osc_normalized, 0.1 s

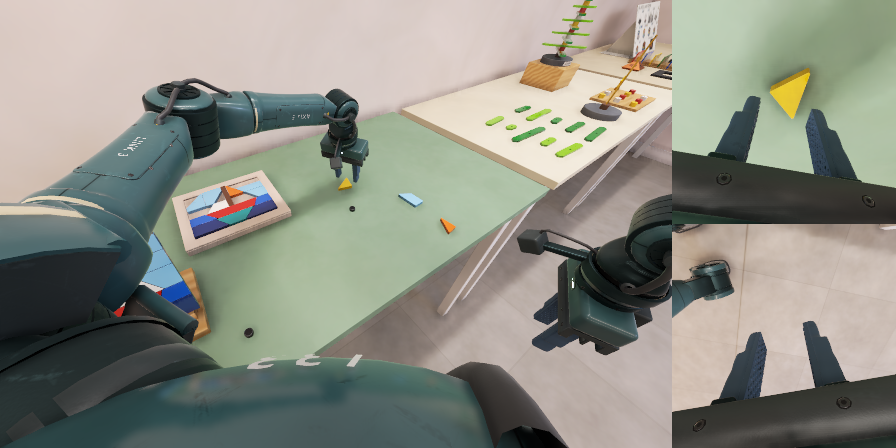R 381 -160 81, 0 0 -100, 100 -4 0, 35. L 641 297 42, 26 2 -97, -5 100 0, 43. Base. Head 29 46. Camera 100 38 461, 61 33 -72, 48 -88 0

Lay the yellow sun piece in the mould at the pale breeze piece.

[0.000, 0.000, 0.000, 0.000, 0.000, 0.000, 0.37, 0.005, 0.004, -0.033, 0.000, 0.000, 0.000, 0.22, 0.000, 0.000, 0.000, 0.000, 0.000]
